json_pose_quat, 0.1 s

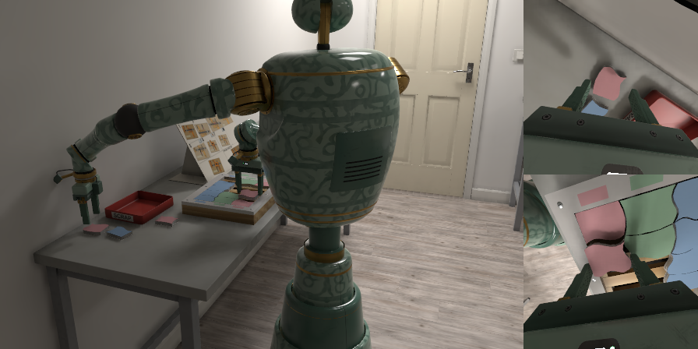R 320 101 73, 0 -2 -100, 76 65 -1, 68. L 408 624 55, 0 -2 -100, 85 -53 1, 69. Base. Camera -1161 800 708, 84 -42 -33, -45 -89 -1
{"right": {"position": [0.320, 0.101, 0.073], "rotation": [0.006, 0.420, 0.908, -0.008], "gripper": 0.068}, "left": {"position": [0.408, 0.624, 0.055], "rotation": [0.007, 0.873, 0.487, -0.005], "gripper": 0.069}, "base": [0.000, 0.000, 0.000]}

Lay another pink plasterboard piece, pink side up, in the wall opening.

{"right": {"position": [0.320, 0.102, 0.073], "rotation": [0.006, 0.416, 0.909, -0.008], "gripper": 0.058}, "left": {"position": [0.406, 0.622, 0.049]}}
